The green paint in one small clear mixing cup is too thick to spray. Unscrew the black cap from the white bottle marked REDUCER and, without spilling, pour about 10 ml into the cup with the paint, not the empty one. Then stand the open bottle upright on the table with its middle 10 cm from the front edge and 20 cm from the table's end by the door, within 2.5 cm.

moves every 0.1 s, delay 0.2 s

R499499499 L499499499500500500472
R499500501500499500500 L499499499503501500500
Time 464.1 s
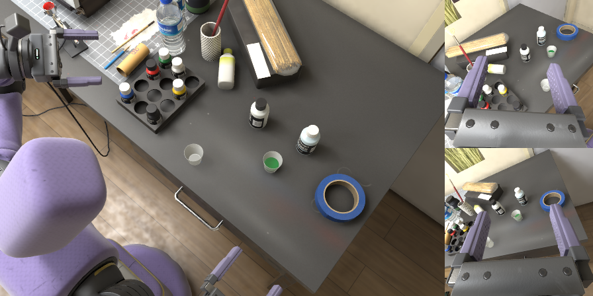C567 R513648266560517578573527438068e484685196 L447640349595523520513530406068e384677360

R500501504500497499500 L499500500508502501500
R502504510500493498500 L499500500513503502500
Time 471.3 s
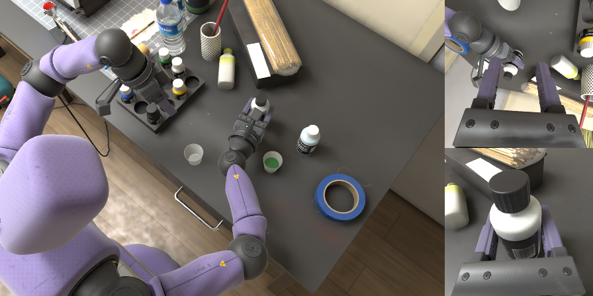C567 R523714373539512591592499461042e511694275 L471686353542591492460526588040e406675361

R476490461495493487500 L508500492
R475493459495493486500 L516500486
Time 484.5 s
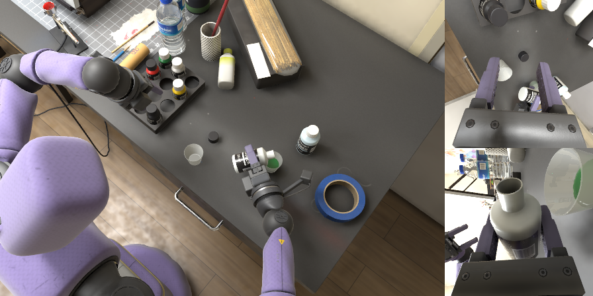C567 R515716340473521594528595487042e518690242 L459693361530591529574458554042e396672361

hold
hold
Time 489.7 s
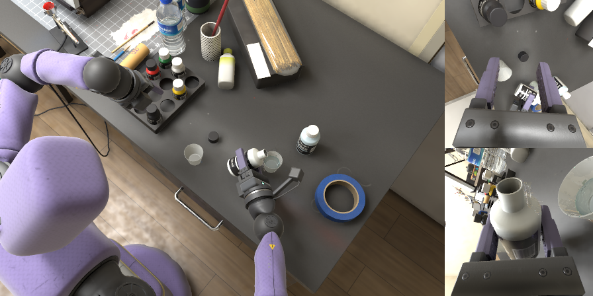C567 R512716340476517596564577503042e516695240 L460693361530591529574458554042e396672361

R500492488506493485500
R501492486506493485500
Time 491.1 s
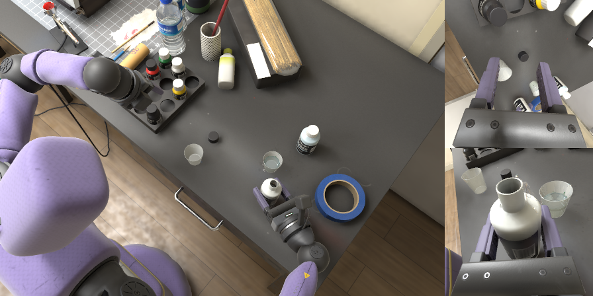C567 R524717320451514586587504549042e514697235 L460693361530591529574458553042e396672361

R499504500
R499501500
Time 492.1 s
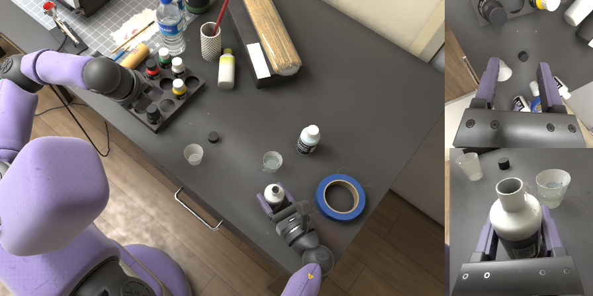C567 R525721319449515585586500551042e514699237 L460693361530591529574458554042e396672361

R499499499500500500525
hold
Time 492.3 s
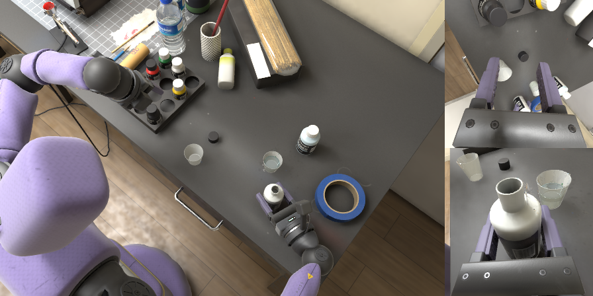C567 R525721319449515585586500551042e514699237 L460693361530591529574458554042e396672361

hold
hold
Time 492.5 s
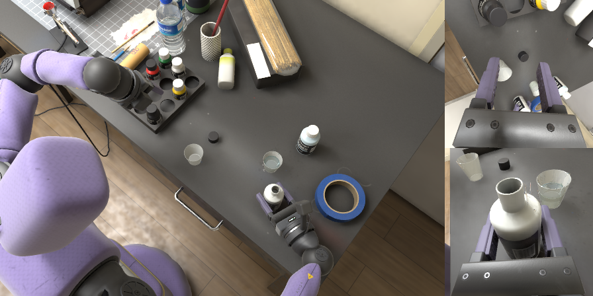C567 R525721319449515585586500551054e514699237 L460693361530591529574458553042e396672361

R498499500
hold
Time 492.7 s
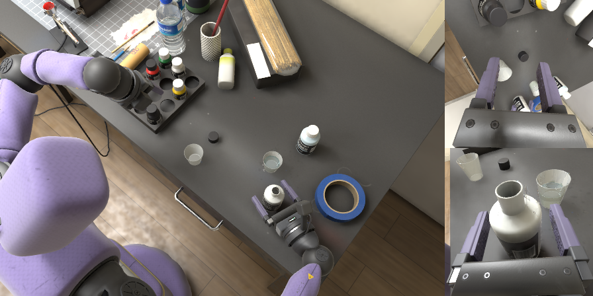C567 R525721319449515585586500551067e514699237 L460693361530591529574458553042e396672361

R499497498
R500495495
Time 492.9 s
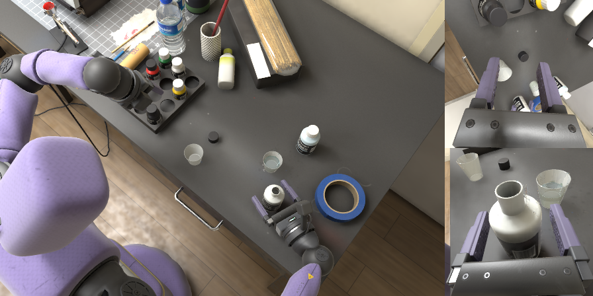C567 R525721319449515585586500551067e514699237 L460693361530591529574458554042e396672361

R503491490
R507485484
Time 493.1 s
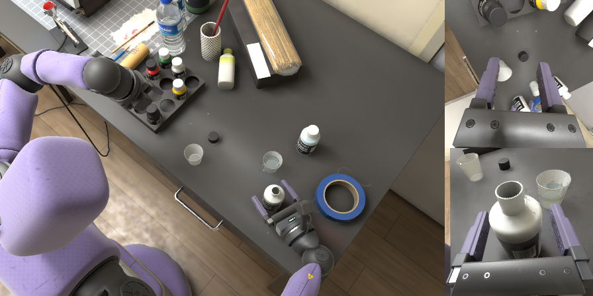C567 R525720319449515585586500551067e514699237 L460693361530591529574458554042e396672361

R509477480
R509469479
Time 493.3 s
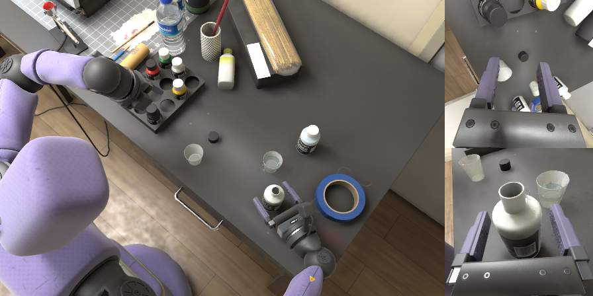C567 R527718316449515585586501551067e514697234 L460693361530591529574458554042e396672361

R507464482
R505461487
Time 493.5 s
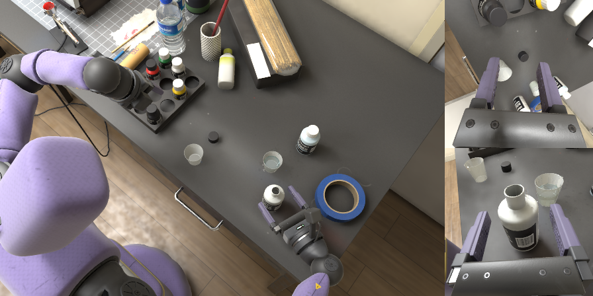C567 R530712312450515585586501551067e514693231 L460693361530591529574458553042e396672361

R503466492
R501477495
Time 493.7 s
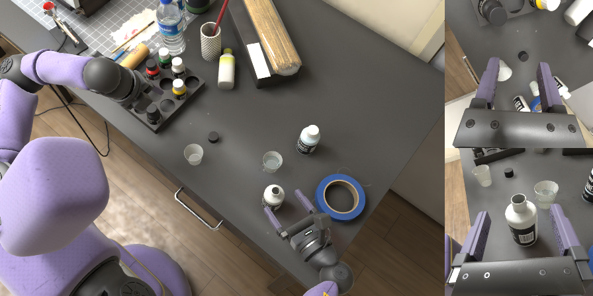C567 R531706309450515585586500551067e514691230 L460693361530591529574458553042e396672361

R499487497
Re501496502
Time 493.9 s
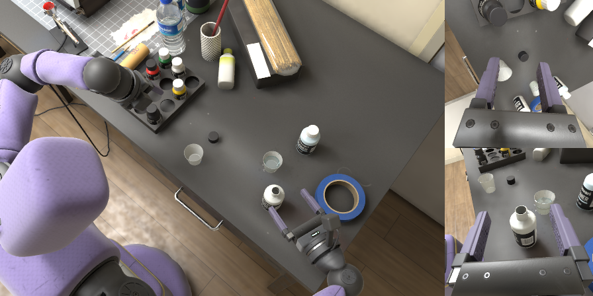C567 R533699307450515585586500551067e514688228 L460693361530591529574458553042e396672361

hold
hold
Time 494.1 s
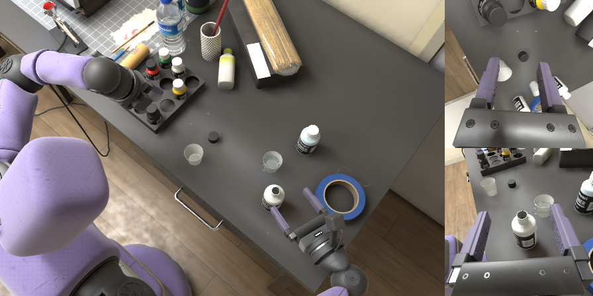C567 R533696306449515585586500551067e515687228 L460693361530591529574458554042e396672361

hold
hold
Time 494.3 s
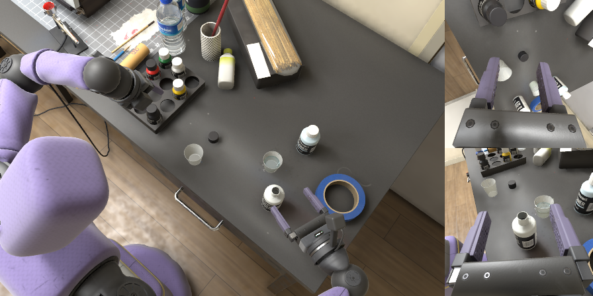C567 R533695306449515585586500551067e515686228 L460693361530591529574458553042e396672361

hold
hold
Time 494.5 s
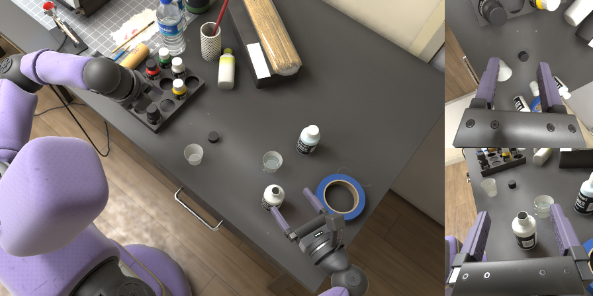C567 R533696306449515585586500551067e515686228 L460693361530591529574458554042e396672361

hold
hold
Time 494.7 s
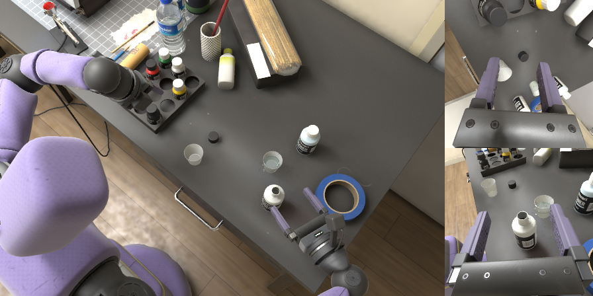C567 R533696306449515585586500551067e515686228 L460693361530591529574458554042e396672361

hold
hold
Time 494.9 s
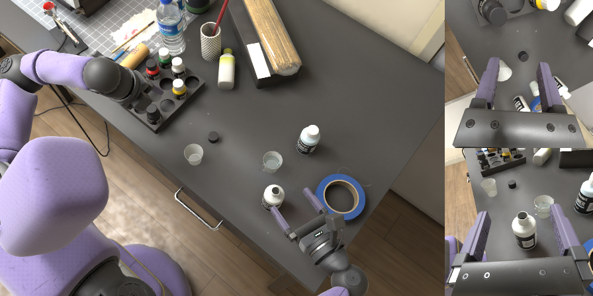C567 R533696306449515585586500551067e515686228 L460693361530591529574458554042e396672361

hold
hold
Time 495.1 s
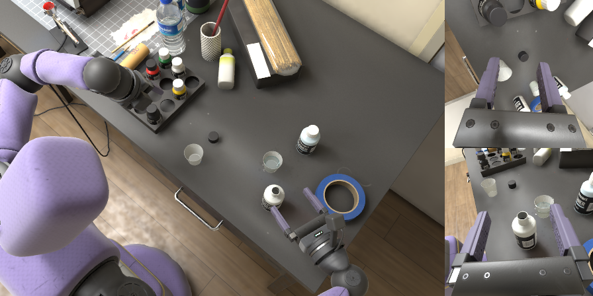C567 R533696306449515585586500551067e515686228 L460693361530591529574458554042e396672361

hold
hold
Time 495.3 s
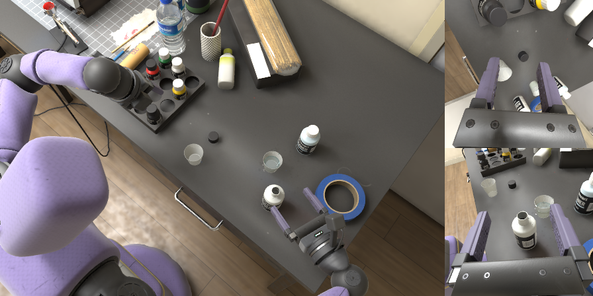C567 R533696306449515585586500551067e515686228 L460693361530591529574458554042e396672361

hold
hold
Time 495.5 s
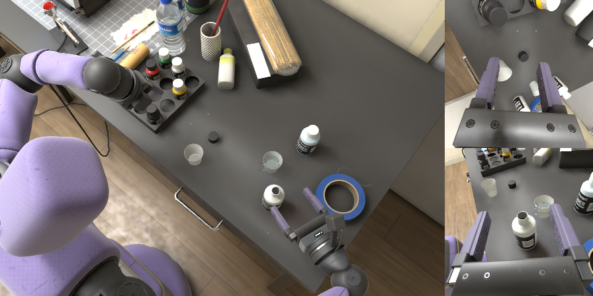C567 R533696306449515585586500551067e515686228 L460693361530591529574458554042e396672361

hold
hold
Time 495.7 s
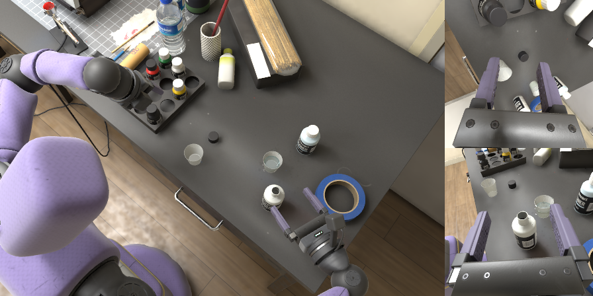C567 R533696306449515585586500551067e515686228 L460693361530591529574458554042e396672361

done
